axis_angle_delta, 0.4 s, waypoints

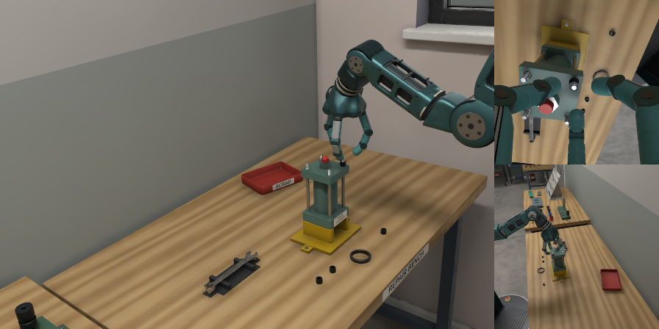R 472 174 232, 0 0 -100, -98 -18 0, 38, tips 0 -28 152, 23 14 152, -24 14 152. Base. Camera -562 748 729, 87 -28 -41, -33 -94 -7

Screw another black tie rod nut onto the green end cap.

position: -3.6 -7.6 -11.5; rotation: 0.01 0.01 -1.00 23.0; gripper: 4.2; thumb: 0.0 -0.2 0.0; index: 0.2 0.1 0.0; middle: -0.2 0.1 0.0
base: 0.0 0.0 0.0
